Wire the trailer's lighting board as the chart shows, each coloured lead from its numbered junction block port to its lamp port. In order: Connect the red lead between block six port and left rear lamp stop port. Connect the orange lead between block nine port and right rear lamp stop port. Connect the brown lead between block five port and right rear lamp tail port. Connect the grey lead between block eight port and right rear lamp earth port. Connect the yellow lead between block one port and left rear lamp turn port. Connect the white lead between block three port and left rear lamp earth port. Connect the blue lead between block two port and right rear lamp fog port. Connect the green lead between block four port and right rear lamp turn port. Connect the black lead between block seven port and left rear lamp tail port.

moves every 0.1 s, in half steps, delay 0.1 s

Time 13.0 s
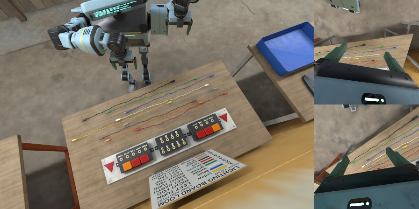C571 R450689372500600500600500503110e375646388 L523668417500600500600500503110e556633485

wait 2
R502500501501502498500
R504502502502504494500
R505502504506506492500e489500500
R507502505507508488500
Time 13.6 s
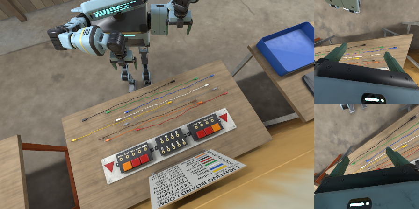C571 R450689373504600502600496500110e374646388 L523668417500600500600500503110e556633485

R510500506509510484500e480500500
R512500507513512479500e475496503
R514498508514516476500e471496503
R516494509517520475500e467502501
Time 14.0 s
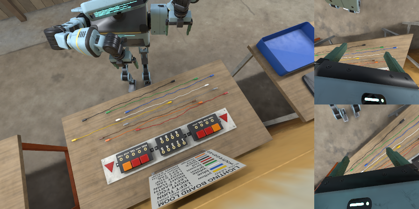C571 R453689374519598510598482490110e368646388 L523668417500600500600500503110e556633485

R518490508519524471500e465504501
R519486506522526468500e460504503
R520478504525530467500e457504504
R519472501528534464500e455506505
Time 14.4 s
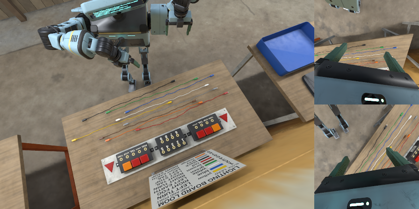C571 R457686376544588519587464466110e360647388 L523668417500600500600500503110e556633485

R517466496531536461500e449506507
R514460488534540460500e449508509
R509452478538544460500e448508511
R502448468541546459500e445512512
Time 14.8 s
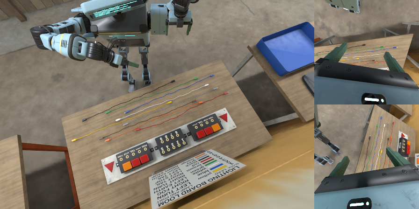C571 R460677373573565521559456432110e349648390 L523668417500600500600500503110e556633485

R495444459543548459500e444514514
R485444446546552458500e443516517
R471444434548554457500e441516521
R458448424549556455500e442516524
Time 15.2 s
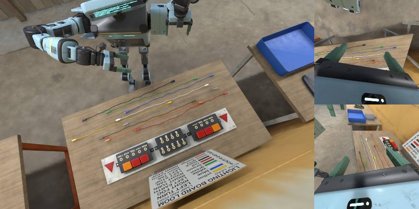C571 R457665362594533505513475404110e336651394 L523668417500600500600500503110e556633485

R442458415551558456500e442518526
R427468409553560457500e444522526
R414480406553560457500e447522528
R399496404554560458500
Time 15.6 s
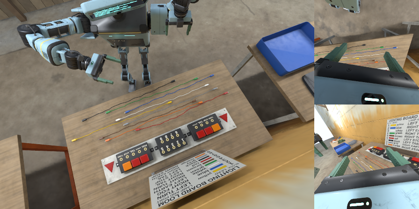C571 R442657342594507468467518407110e324655400 L523668417500600500600500503110e556633485

R386510409554560458500
R376528418554562459500
R369544428552560463500
R368556443550560464500e458526532
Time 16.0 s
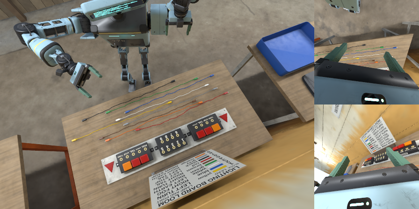C571 R415663323571503430445564447110e314660408 L523668417500600500600500503110e556633485

R366570457549558466500
R368580473548556468500
R373586488546554472500
R382588503543552475500
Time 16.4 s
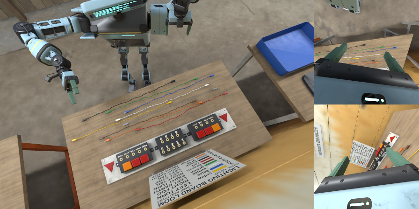C571 R386680317537520409452588499110e305667415 L523668417500600500600500503110e556633485

R391588517542550478500e476516531
R400588528539546479500e478514532
R412582535536542482500
R425576540534538486500
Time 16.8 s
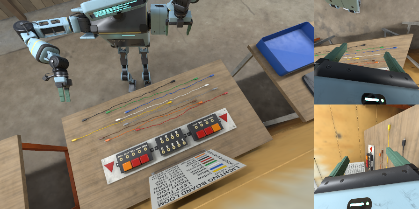C571 R363699323510544410473588540110e300671422 L523668417500600500600500503110e556633485

R435568542531534489500
R446560542527530492500
R455552540523526492500
R465542537520522493500
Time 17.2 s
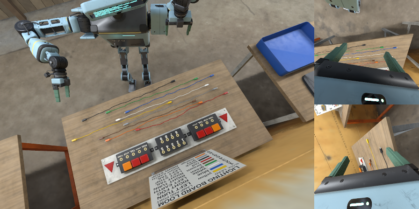C571 R350713332494561421492579561110e297675427 L523668417500600500600500503110e556633485

R472532532517518496500
R480524522512512498500
R488516514507508499500
R494508508
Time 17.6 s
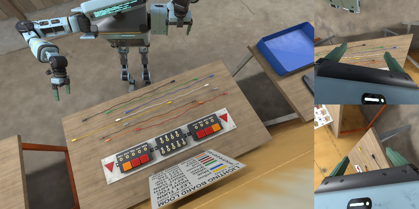C571 R345718337487568428500573569110e296677429 L523668417500600500600500503110e556633485

hold
R500500500
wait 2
R500494500 L500496500e513508490
R500480500e498506499 L499484502e541518469
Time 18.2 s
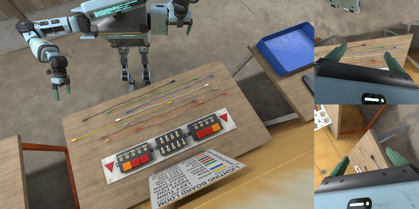C571 R345719338487569428501572569110e295677429 L523668417500600500600500503110e557633484

R503462499e498508499 L501468503498500499500e552514459
R500452500498500499500e498500499 L502454501e540496460
R498444499e500492500 L501446503e526482470
R497452501e502484501 L498452504500500500500e517474481
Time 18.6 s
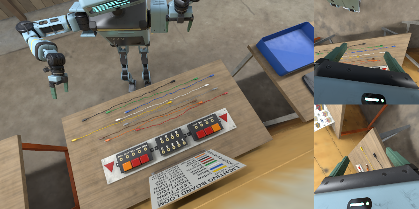C571 R345709338487568428501573568110e295677429 L524660417500600499600500503110e566633476

R500458500e504482502 L500460500e511468489
R502460501e504482500 L501462498e508464490
R502470501e506486500 L501466498e508464492
R501488498502500501500e508492501 L500482496502500501500e509468493
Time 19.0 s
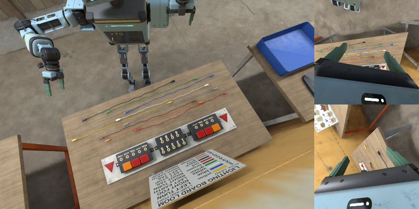C571 R345699338487568427501573568110e296673429 L523650418500600499600500503110e568625474

R499506497e507508499 L499498493e508486490
R500510500503500499500e503514499 L500504496502500501500e504500491
hold
hold
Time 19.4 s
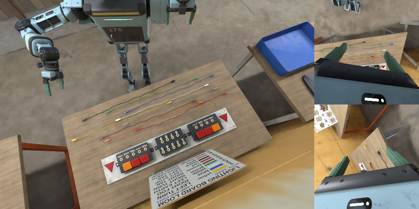C571 R345700337487569429501572570110e297674429 L523650416500600501600500504110e569624472

hold
E496502
E477509
E449519
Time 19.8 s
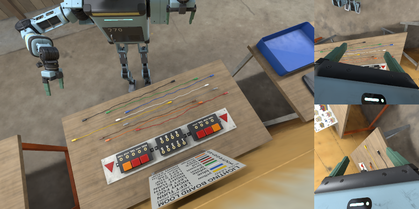C571 R345699338487569429501572569110e297674429 L523649417500600500600500503110e569624472

E427526
E425527
E445520
hold
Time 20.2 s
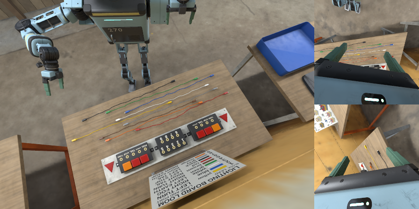C571 R345699338487569429501572569110e297674429 L523649417500600500600500503110e569624472

hold
hold
hold
hold
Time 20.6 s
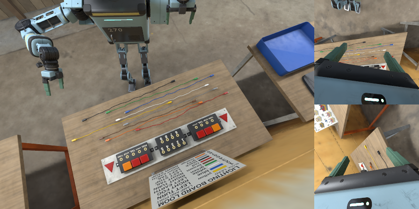C571 R345699338487569429501572569110e297674429 L523649417500600500600500503110e569624472

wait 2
B505501505
B516502514
B528504525
B540507536
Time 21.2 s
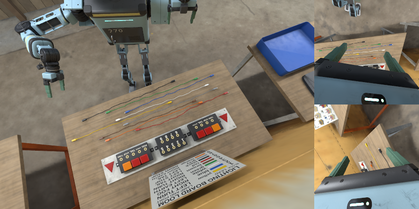C571 R352699329490569428498572569110e300674417 L527649415500600500600500508110e570624471

B550509545
B556510551
B559511554
B560511555
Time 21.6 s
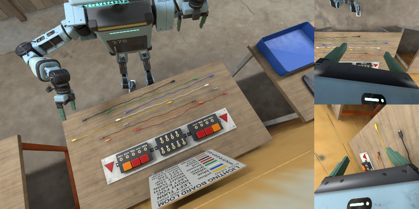C571 R382699293501569428488572568110e317674374 L541649405500600500597500523110e576624468

B559510554
B554510550
B547509543
B538506535
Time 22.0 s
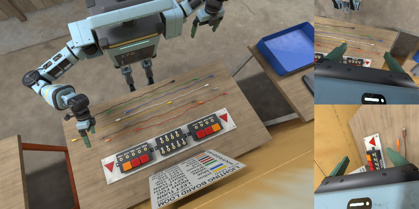C571 R417700263512569429477572566110e341674333 L558649398499600500593501537110e581624466

B526504525
B513502513
hold
hold
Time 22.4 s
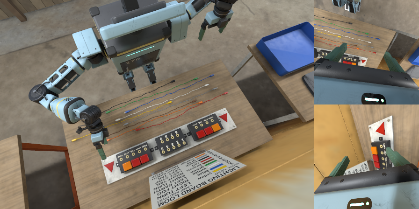C571 R429700255516569429474572565110e349674321 L563649397499600500591501542110e583624466

hold
hold
hold
R501500498
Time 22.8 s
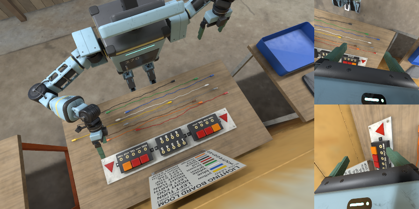C571 R429699256516569429474572564110e349674322 L563649397500600500591500542110e583624466

hold
hold
hold
hold
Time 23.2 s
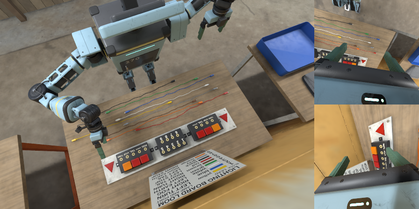C571 R429699256516569429474572564110e349674322 L562649397500600500591500542110e583624466

hold
L498500499499500502500
L495502498498498505500
L491504496495496511500e501506507
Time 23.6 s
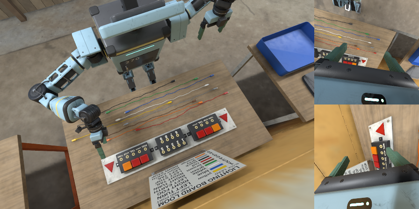C571 R429699256516569429474572564110e349674322 L562649397498600499591503542110e583624466

L487506494493496515500e500508511
L482506492494494519500e502510510
L479506488491492525500e504514511
L476502485489492530500e504518515
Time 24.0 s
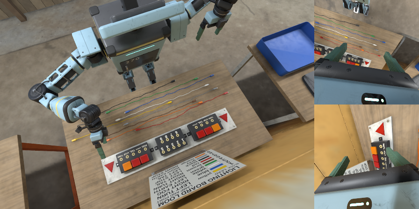C571 R429699256516569429474572564110e349674322 L558650395483598493587518546110e584626469

L473500483487490534500e504520515
L470496480485486537500e506524516
L469490477485484542500e508528517
L469486473486484546500e509530515
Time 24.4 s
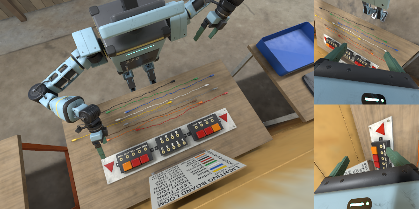C571 R429699256516569429474572564110e349674322 L552650391458588480573546551110e585632472

L470476469484482550500e509532515
L474468466485480552500e509534513
L477460463487478558500e510536511
L485452460489476563500e511540509
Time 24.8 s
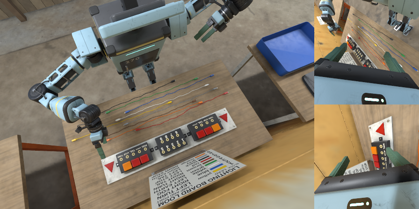C571 R429699256516569429474572564110e349674322 L546643383431562463539575553110e587639475

L497444459490476566500e512542508
L509442456491474568500e513546506
L521440454495474570500e513544501
L533440451500474572500
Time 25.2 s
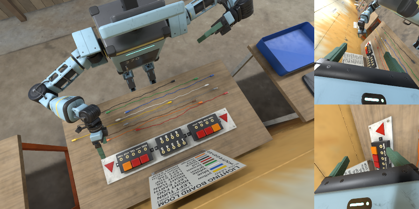C571 R429699256516569429474572564110e349674322 L547630374419519445486585551110e590648476

L545446448504474574500
L558456445507474576500
L568468443512476576500e515540487
L574484439516478575500e516542483
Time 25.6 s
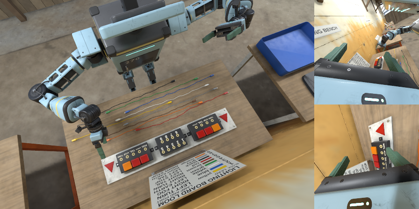C571 R429699256516569429474572564110e349674322 L560620362432479429433558547110e593657474

L576500434523480576500e515534476
L576520429528480574500e516532474
L572538429532482569500e515528476
L562554431536484567500e512520473
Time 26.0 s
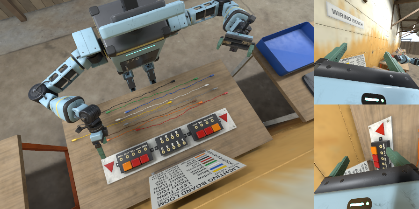C571 R429699256516569429474572564110e349674322 L576624347461464415409502541110e596664468

L554574430539486564500
L539588432541488560500
L529596436545490556500e510516467
L515604443548490550500e510504467
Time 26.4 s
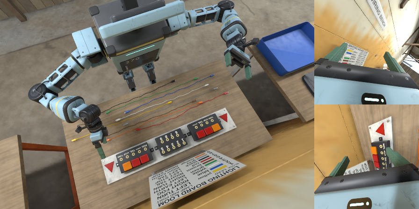C571 R429699256516569429474572564110e349674322 L585642333482479404416452526110e598668461

L506616448551490552500e510502463
L491630456556494547500e509502465
L485616471551494538500e508500473
L479606484549494533500e506498472
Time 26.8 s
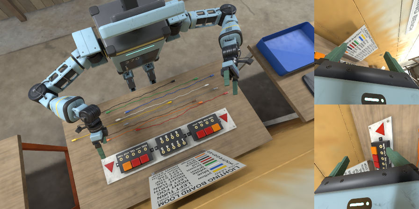C571 R429699256516569429474572564110e349674322 L584668324490513401438422496110e600668454

L473600492546496530500e506496472
L471592500544498524500e504494476
L473586507541498521500e504494477
L475576513538498517500e503492479
